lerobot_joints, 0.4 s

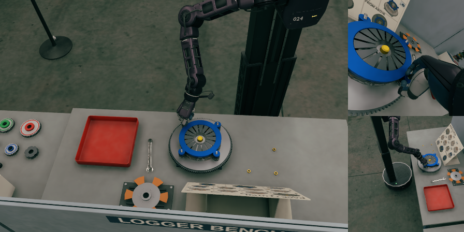R joints -46 53 8 97 6 -35 78, 236 -488 946, 0 0 -100, 73 -68 0, 8, tips 15 24 90, 15 54 91, 5 37 63, -8 34 56, -18 33 50. Torso joints 929. Base. Camera 1068 -589 2170, -58 3 -81, 15 99 -7
{"j1.pos": -46.3, "j2.pos": 52.7, "j3.pos": 7.9, "j4.pos": 96.7, "j5.pos": 6.2, "j6.pos": -34.9, "j7.pos": 78.1, "grip.pos": 10, "thumb_x.pos": 14.7, "thumb_y.pos": 24.5, "thumb_z.pos": 90.0, "index_x.pos": 14.8, "index_y.pos": 53.8, "index_z.pos": 91.0, "middle_x.pos": 5.4, "middle_y.pos": 36.7, "middle_z.pos": 62.5, "ring_x.pos": -8.2, "ring_y.pos": 34.0, "ring_z.pos": 55.5, "little_x.pos": -17.7, "little_y.pos": 33.2, "little_z.pos": 49.6, "t1.pos": 929.2, "forward.pos": 0.0, "left.pos": 0.0, "turn_left.pos": 0.0}

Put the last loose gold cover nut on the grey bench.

{"j1.pos": -46.1, "j2.pos": 52.8, "j3.pos": 7.8, "j4.pos": 96.3, "j5.pos": 6.4, "j6.pos": -34.6, "j7.pos": 78.0, "grip.pos": 10, "thumb_x.pos": 14.2, "thumb_y.pos": 24.6, "thumb_z.pos": 90.7, "index_x.pos": 14.8, "index_y.pos": 54.9, "index_z.pos": 92.0, "middle_x.pos": 5.3, "middle_y.pos": 36.7, "middle_z.pos": 62.6, "ring_x.pos": -8.2, "ring_y.pos": 34.2, "ring_z.pos": 55.5, "little_x.pos": -17.5, "little_y.pos": 33.2, "little_z.pos": 49.6, "t1.pos": 929.3, "forward.pos": 0.0, "left.pos": 0.0, "turn_left.pos": 0.0}
